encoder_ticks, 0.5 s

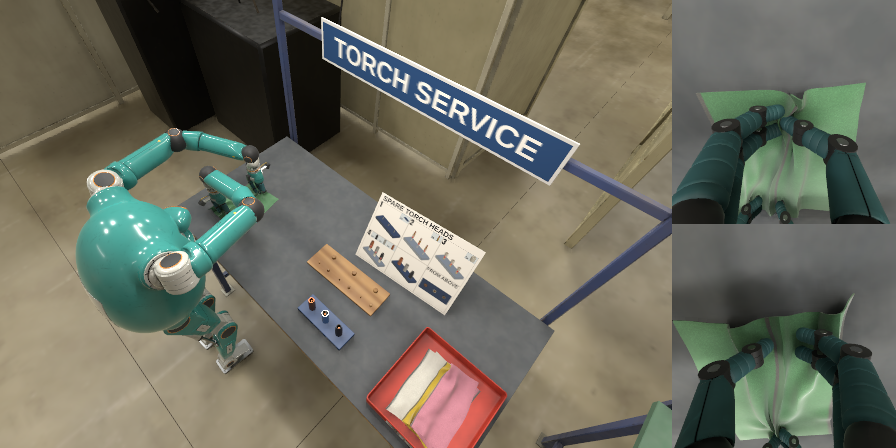R joints 93 11 -81 86 83 -83 6, 347 123 867, 0 -2 -100, 2 100 -2, 24, tips 0 -20 145, 12 21 146, -12 20 146. L joints 87 38 -81 75 -91 79 -36, 531 102 871, -1 0 -100, -2 -100 0, 0, tips 0 5 141, 12 -7 145, -12 -7 144. Torso joints 482. Base. Camera 0 -933 2166, 41 41 -82, 71 -71 0
3101,2169,1123,3031,2990,1105,2113,24,0,-20,145,12,21,146,-12,20,146,3042,2477,1132,2896,1011,2949,1633,0,0,5,141,12,-7,145,-12,-7,144,482,0,0,2048

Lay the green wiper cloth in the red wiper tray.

3106,2178,1131,3043,2996,1100,2116,24,0,-20,145,12,20,146,-12,20,147,3041,2477,1131,2896,1010,2948,1633,0,0,-9,134,12,7,138,-12,6,138,482,0,0,2048
